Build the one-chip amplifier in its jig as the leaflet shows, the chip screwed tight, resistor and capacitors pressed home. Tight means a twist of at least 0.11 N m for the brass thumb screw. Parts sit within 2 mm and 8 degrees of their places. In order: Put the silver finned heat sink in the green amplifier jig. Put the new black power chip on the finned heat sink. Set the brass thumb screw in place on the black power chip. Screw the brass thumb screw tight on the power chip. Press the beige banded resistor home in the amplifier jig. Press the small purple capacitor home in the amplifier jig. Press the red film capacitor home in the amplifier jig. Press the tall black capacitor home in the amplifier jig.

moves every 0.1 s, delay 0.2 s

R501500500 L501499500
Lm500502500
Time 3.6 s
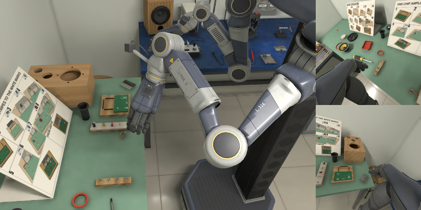C544 R502654490479594473412494547096t515488623i521606624m504606625r487607622l472604602e586667481 L484648393490596527542480589096t515512623i521394624m504394625r487393622l472396602e537624343

Li498500500m500519499r500511501l500502501
Li496500500m500544485r500542494l502524507
Li495500500m502554462r502563467l506554496
Lm502539457r503549448l507560468
Li498500500m502516470r502521458l505536455
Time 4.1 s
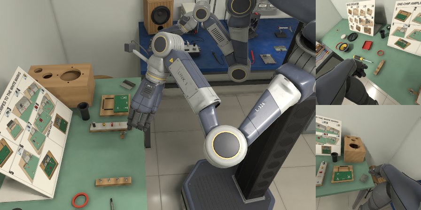C544 R502655490479594473412494547096t515488623i521606624m504606625r487607622l472604602e586667481 L484648393490596527542480589080t515512623i517394624m504440608r488440612l474425609e537624343

Ll501510466
Lm500501494
Lm500500496r500500498l500499495
Rm500498500 Lr500500498l500499497
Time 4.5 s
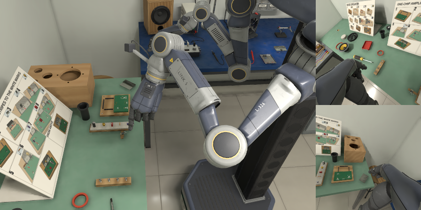C544 R502655490479594473412494547096t515488623i521606624m504606625r487607622l472604602e586667481 L484648393490596527542480589072t515512623i515395624m506456577r490461570l478462563e537623343

Ri498500500m500481499r500489501l500498501 Lr500500498l501500498
Ri496500500m500456485r500458494l502476507 Lr500500498l501500499
Ri495500500m502446462r502437467l506446496
Rm502461457r503451448l507440468
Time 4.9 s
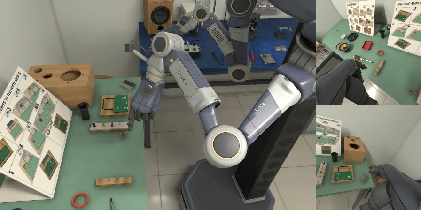C544 R502655490479594473412494547091t515488623i519605624m504582622r487588622l472597606e586667481 L484648393490596527542480589072t515512623i515394624m506456575r490461568l479461560e537623343

Ri498500500m502484470r502479458l505464455 Lr500499499
Rl501490466
Rm500499494
Rm500500496r500500498l500501495
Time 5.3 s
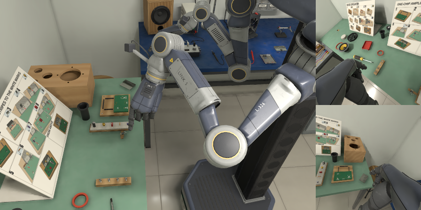C544 R502655490479594473412494547071t515488623i515605624m506544578r490539571l479538566e586667481 L484648393490596527542480589072t515512623i515394624m506456575r490460567l479461560e537623343

R501496500r500500498l500501497e499497500 L501497500
R501489500r500500498l501500498e499490500 L501490500e500490500
R501482500r500500498l501500499e500483500 L501482500e500483500
R502479500e499479501 L502478500e500479500
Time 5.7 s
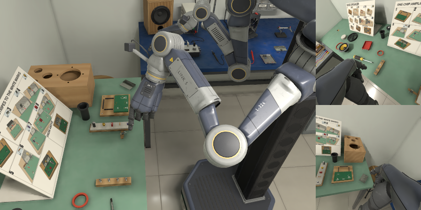C544 R502652490479594473412494547072t515488623i515606624m506544575r490539568l478539560e585665481 L484646393490596527542480588072t515512623i515394624m506456575r490460567l479461560e537622343

R502480500e501479500 L502480500e500480500
R501486500r500501499e501485500 L501486500e500485500
R501494501e500494500
hold
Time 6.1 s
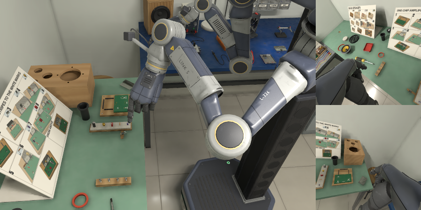C544 R502644490479594473412494547072t515488623i515606624m506544575r490539567l479539560e586657481 L484638393490596527542480589072t515512623i515394624m506456575r490460567l479461560e537613343

L501499500
hold
hold
B501500499
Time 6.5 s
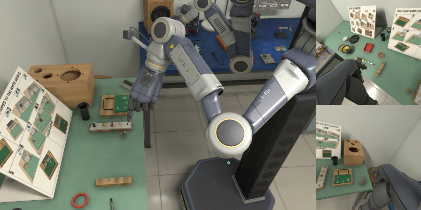C544 R502644490479594473412494547072t515488623i515606624m506544575r490540567l479539560e586657481 L484638393490596527542480589072t515512623i515394624m506456575r490460567l479461560e537613343

B509498495
B520495489
B532493482
B541491477
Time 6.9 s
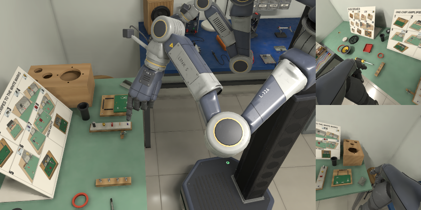C544 R500643492478594474413493548072t515488623i515606624m506544575r490540567l479539560e582657482 L481637395490596527544480588072t515512623i515394624m506456575r490460567l479461560e532613344

B547489474
B549488473
B547489474
B541490477
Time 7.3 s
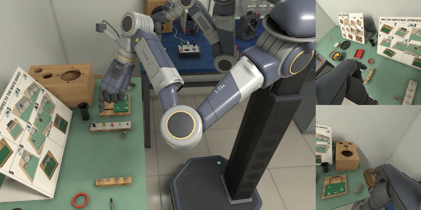C544 R482644500477594475417494555072t515488623i515606624m506544575r490540567l479539560e566657484 L456638405492596528550480584072t515512623i515394624m506456575r490460567l479461560e505613350

B532493482
B520496488
B508498495
hold
